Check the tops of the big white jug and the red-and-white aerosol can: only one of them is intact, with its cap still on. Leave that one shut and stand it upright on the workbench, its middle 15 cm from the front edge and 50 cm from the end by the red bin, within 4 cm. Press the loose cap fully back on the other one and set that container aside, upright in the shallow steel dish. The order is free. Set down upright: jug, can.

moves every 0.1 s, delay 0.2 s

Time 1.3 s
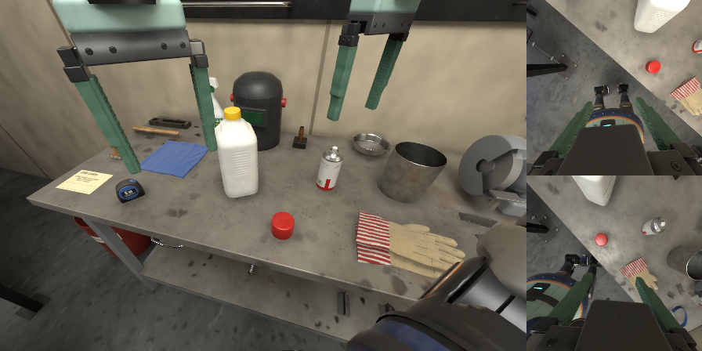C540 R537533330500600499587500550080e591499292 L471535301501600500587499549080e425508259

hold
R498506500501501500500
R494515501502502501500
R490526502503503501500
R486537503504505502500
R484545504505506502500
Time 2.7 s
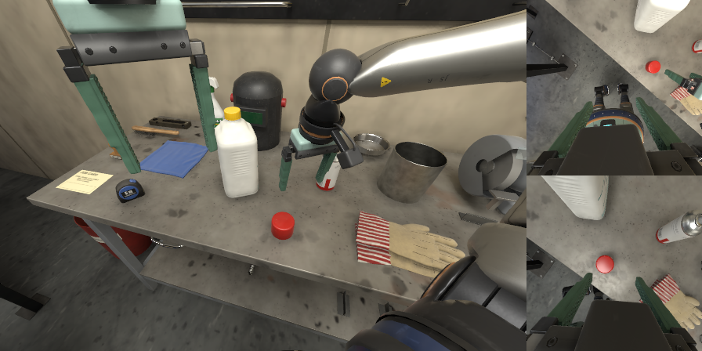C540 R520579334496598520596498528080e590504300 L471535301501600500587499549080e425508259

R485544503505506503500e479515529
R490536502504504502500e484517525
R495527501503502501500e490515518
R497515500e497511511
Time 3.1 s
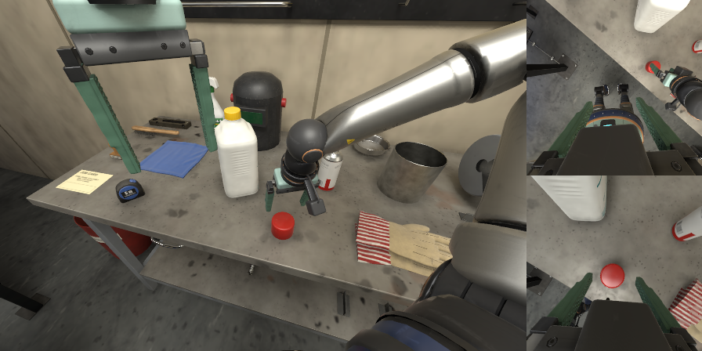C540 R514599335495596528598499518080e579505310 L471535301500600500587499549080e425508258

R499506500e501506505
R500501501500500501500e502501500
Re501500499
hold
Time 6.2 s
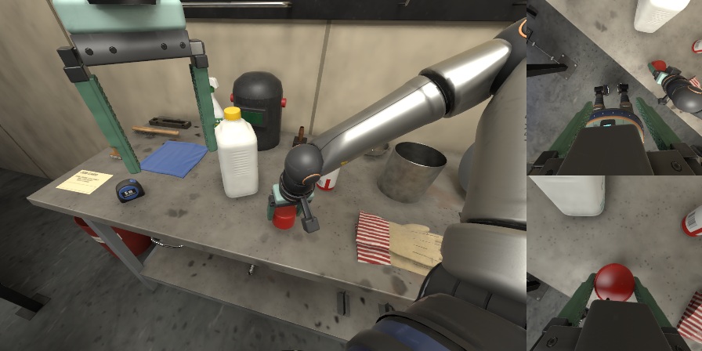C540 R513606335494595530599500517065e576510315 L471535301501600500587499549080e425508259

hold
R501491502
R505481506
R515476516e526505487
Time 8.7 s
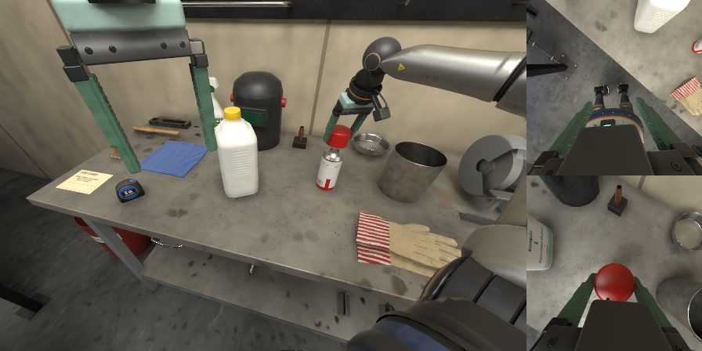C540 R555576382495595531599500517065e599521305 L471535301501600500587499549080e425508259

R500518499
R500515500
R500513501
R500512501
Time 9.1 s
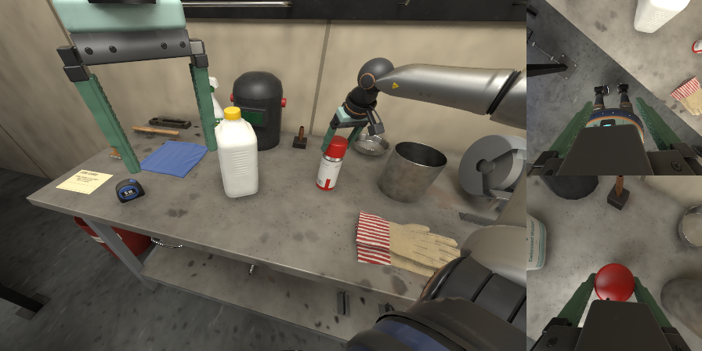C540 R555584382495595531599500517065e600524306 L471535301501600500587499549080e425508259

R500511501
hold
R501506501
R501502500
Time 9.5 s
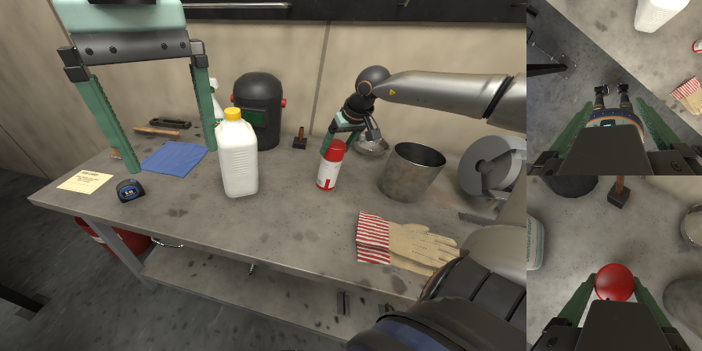C540 R555587383495595531599500517065e600525307 L471535301501600500587499549080e425508259

R501501500
hold
hold
R500501500500500499515
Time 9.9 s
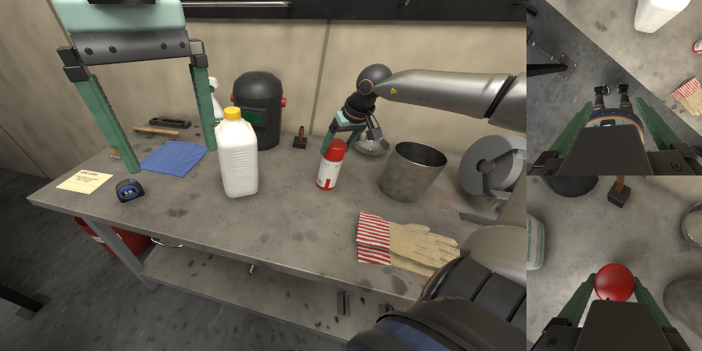C540 R555586382494595530599501517065e600525306 L471535301501600500587499549080e425508259

hold
hold
hold
R501496500502500500500
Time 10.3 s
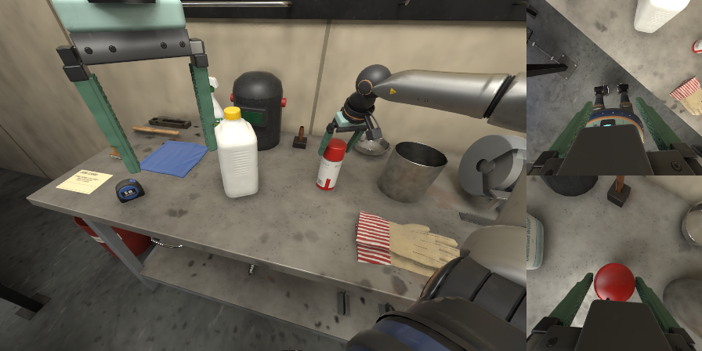C540 R555587382495595530599500517080e600525306 L471535301501600500587499549080e425508258

R501491501506500501500
R500484502510500502500e515515490
R499477502514500503500
R500477502516500503500
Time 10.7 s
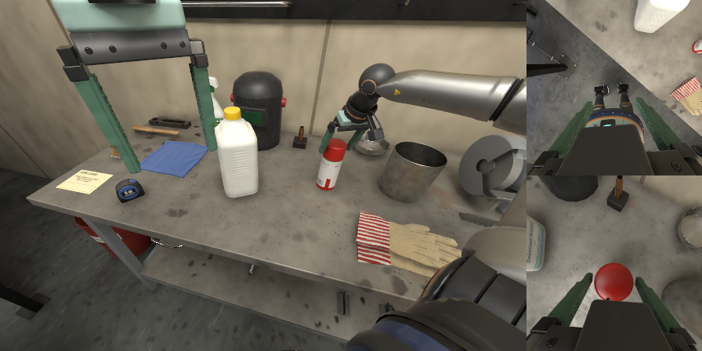C540 R555584382494593536599500517080e602526304 L471535301501600500587499549080e425508258

R500484502517500503500
R498491503517500503500e506574500
R498496503517500503500e496580501
R501498502518501502500
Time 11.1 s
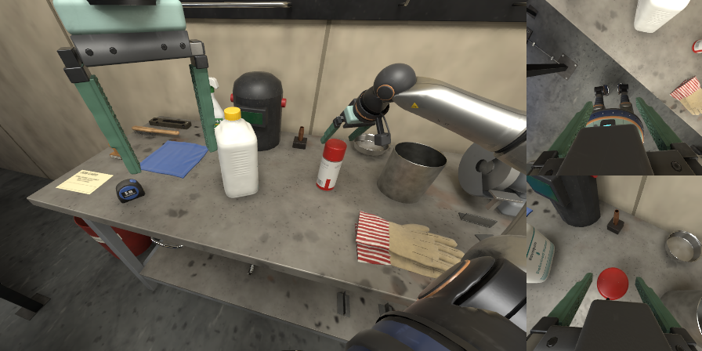C540 R555576383489581557598500517080e609543300 L471535301501600500587499549080e425508259

R502498502519501503500
R501498502519500503500
R501503502519500503500
R500508502519500503500
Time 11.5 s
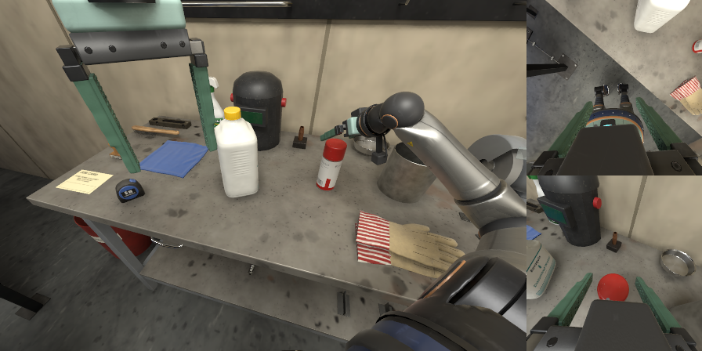C540 R555574384486562577599501517080e607573298 L471535301501600500587499549080e425507258

R500515502518501503500
R500519501517501502500
R500516500513500502500
R500510499509500501500
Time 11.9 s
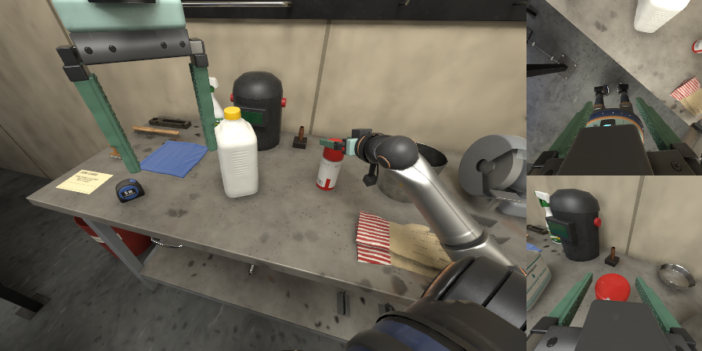C540 R555579385485538591599500517080e603593285 L471535301501600500587499549080e425507258

R500506500
hold
hold
R500500500500500501460
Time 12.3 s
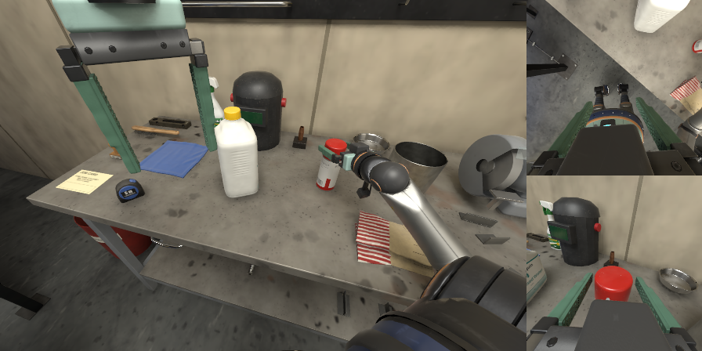C540 R555583385484527595599500516080e599601276 L471535301501600500587499549080e425507258

R500500500500500500460
R500500500500500500460
R500500500500500500460
R500500500500500500490
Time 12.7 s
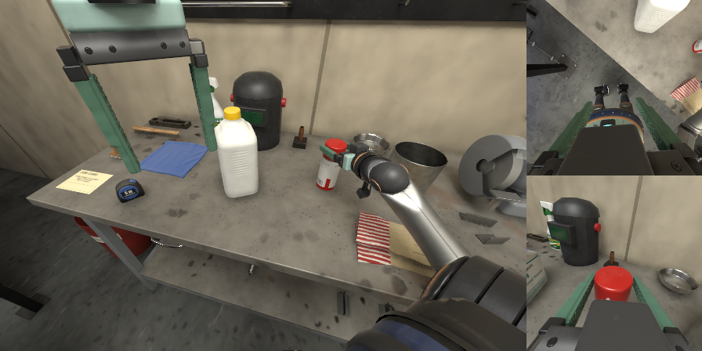C540 R555583385484527595599500516066e599601276 L471535301501600500587499549080e425507258

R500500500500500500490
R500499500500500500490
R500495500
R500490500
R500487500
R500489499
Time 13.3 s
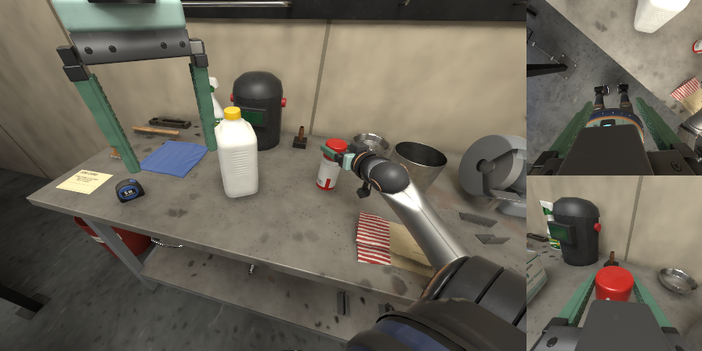C540 R555583385484528595599500516065e599601276 L471535301501600500587499549080e425507258

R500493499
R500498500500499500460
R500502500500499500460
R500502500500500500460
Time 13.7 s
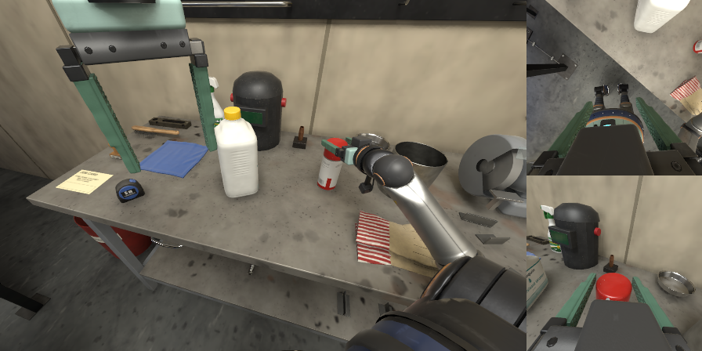C540 R555578385484527595599500516067e600599278 L471535301501600500587499549080e425507258

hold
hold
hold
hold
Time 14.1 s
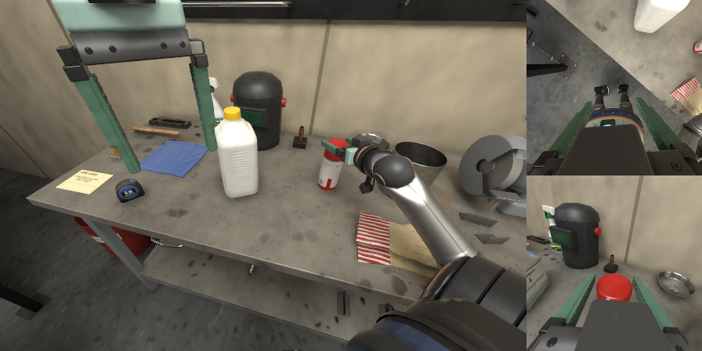C540 R555578385484527595599500517069e600599278 L471535301501600500587499549080e425507258

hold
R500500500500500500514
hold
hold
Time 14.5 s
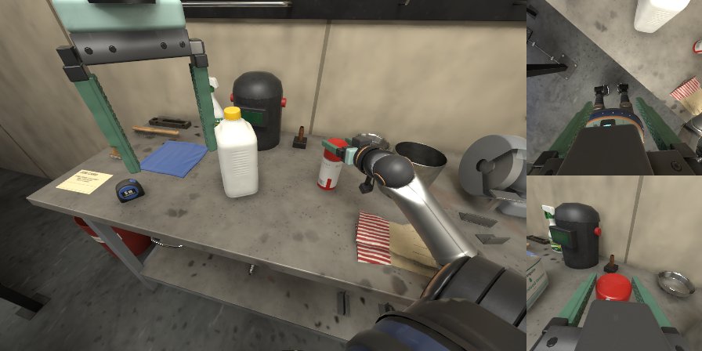C540 R555578385484527595599500517069e600599278 L471535301501600500587499549080e425507258

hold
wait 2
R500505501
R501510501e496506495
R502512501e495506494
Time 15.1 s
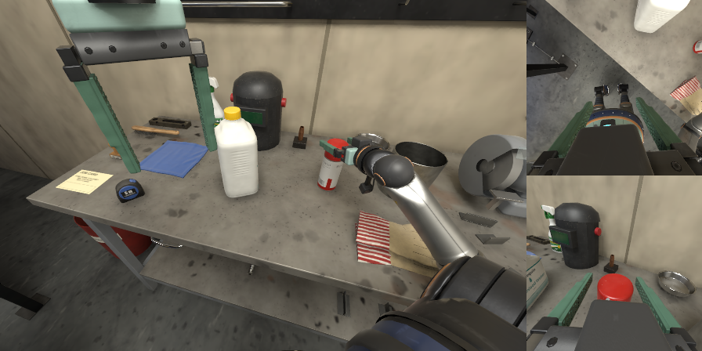C540 R555579385484527595599500517080e600599278 L471535301501600500587499549080e425507258

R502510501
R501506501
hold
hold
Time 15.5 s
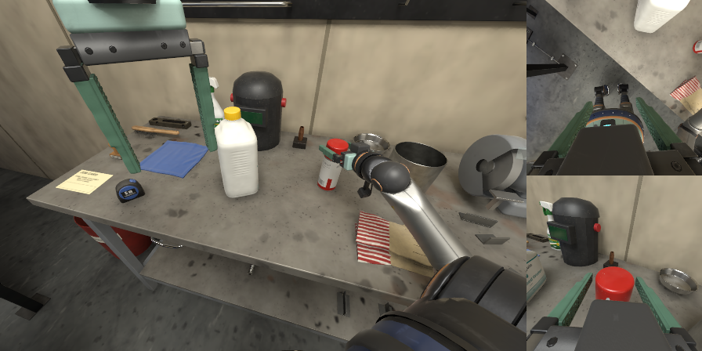C540 R555583385484527595599500517080e599602276 L471535301501600500587499549080e425507258

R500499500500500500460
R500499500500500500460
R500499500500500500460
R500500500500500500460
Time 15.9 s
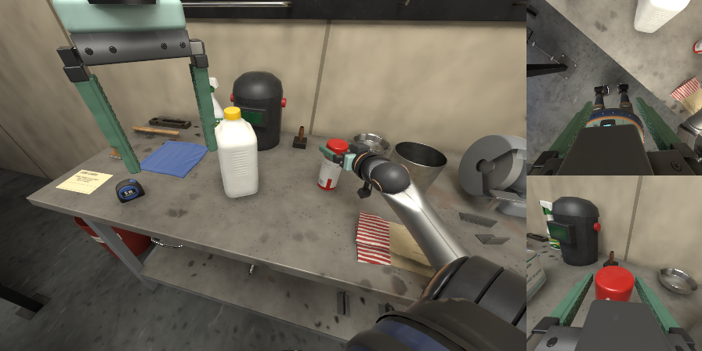C540 R555583385484527595599500517073e598602275 L471535301501600500587499549080e425508258

R500500500500500500490
R500500500500500500490
R500499500500500500490
R500495500
R500490500
R499487500
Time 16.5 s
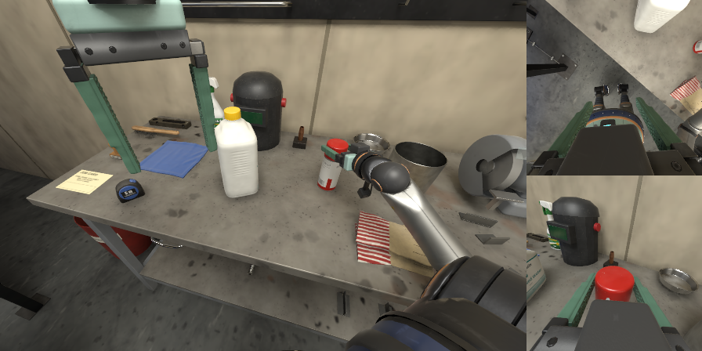C540 R555583385484527595599500517065e599602276 L471535301501600500587499549080e425508258

R499489499
R500493499
hold
hold
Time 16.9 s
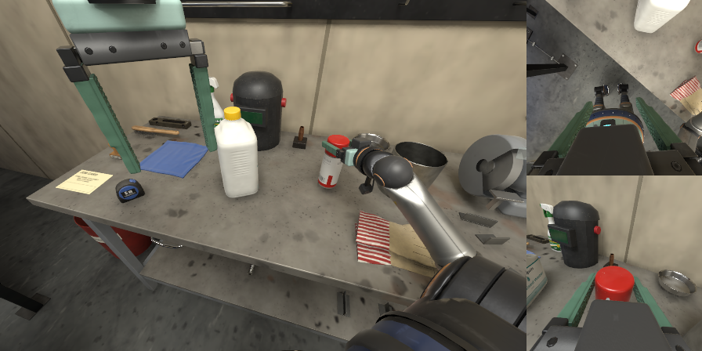C540 R555579385484528595599500517065e600600278 L471535301501600500587499549080e425508258

hold
R502490501500501500500
R505481504500502500500
R514479513500505500500
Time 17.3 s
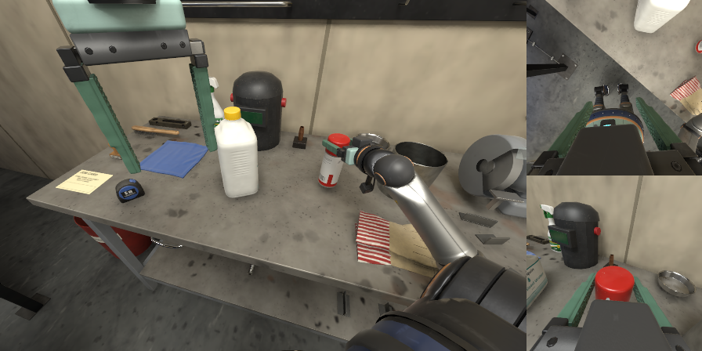C540 R555579385484528595599500517065e600599278 L471535301501600500587499549080e425507258

R524484522500509500500e499491520
R534489530501512500500
R539493534501513500500
R542495536501513500500
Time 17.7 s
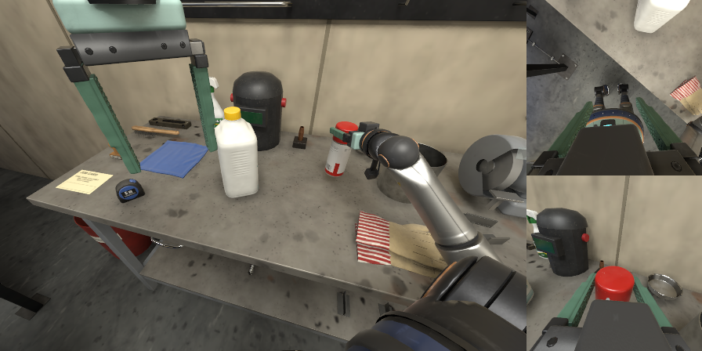C540 R563571392493528596600500507065e601595285 L471535301501600500587499549080e425508258

R542495536500513500500e497487521
R542495536500513500500e497484522
R541495536500513500500e504473521
R540496536500512500500e508464521
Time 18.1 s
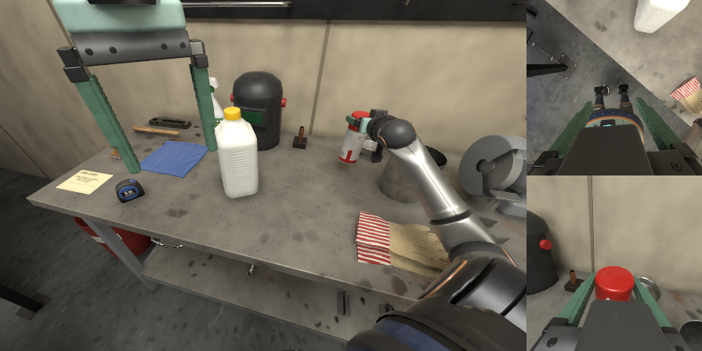C540 R581569408512528595599500487065e600590294 L471535301501600500587499549080e425508258

R539495535500512500500e507459520
R535496530500511500500e503461519
R532496524500509500500e499467517
R528497521500508500500e493477517
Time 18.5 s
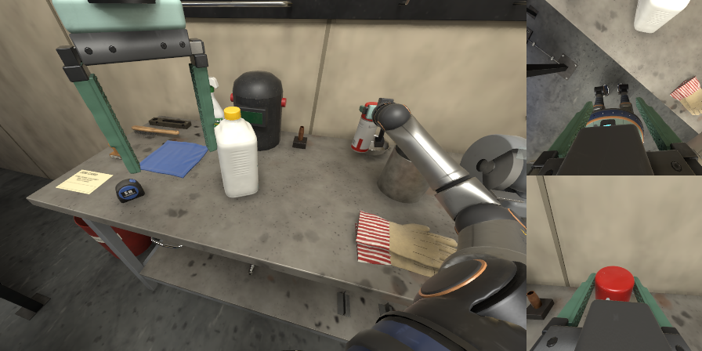C540 R599568424530528591595500469065e602576303 L471535301501600500587499549080e425508258

R525499520500508500500e490478518
R522502519500508500500e487480519
R523502518500508500500e484483518
R516513514500506500500e486487515
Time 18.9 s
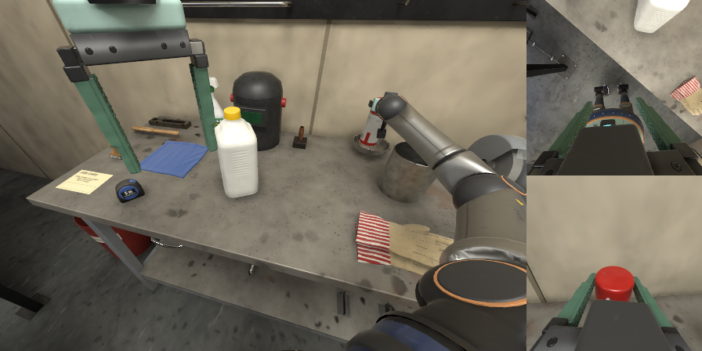C540 R610567433541528587590500457065e599565311 L471535301500600500587499549080e425508258

R507528507500504500500e492491509
R502530502e497494505
R500521500e499496503
R500511499e500497501
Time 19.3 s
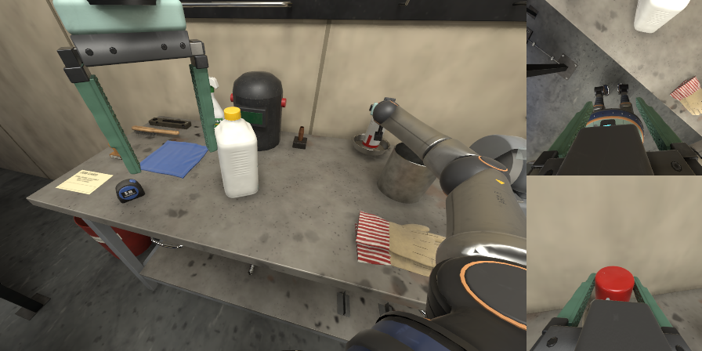C540 R617576438548527583586500450065e594559317 L471535301501600500587499549080e425508258

hold
hold
R500500500500500500514
hold
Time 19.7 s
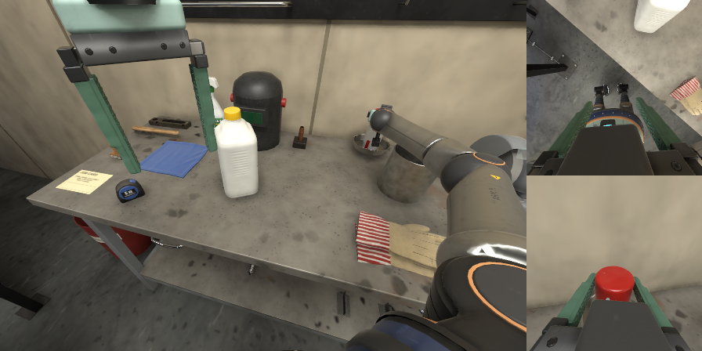C540 R617580438548528583586500450065e593558317 L471535301501600500587499549080e425508258

hold
hold
hold
R497497495 L500501505502501501500
R494492489 L500502513505502501500e503493496
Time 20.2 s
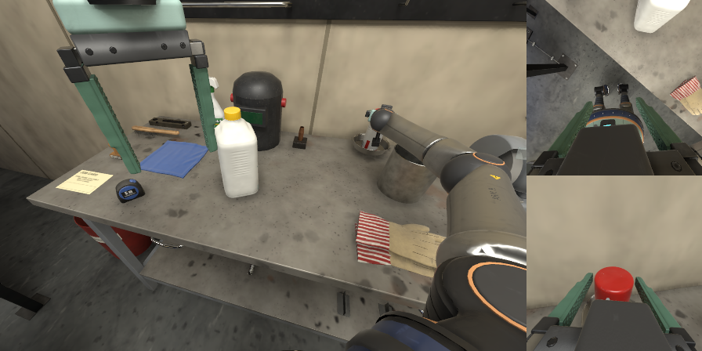C540 R617580438548527583586500450079e593558317 L471535301501600500587499549080e425508258

R490485482 L501503524509503502500e506488493
R485479475 L501503533513504503500e508490495
R483476471 L502504542516505504500e510497500
R483476471 L502505547517506505500e510502505
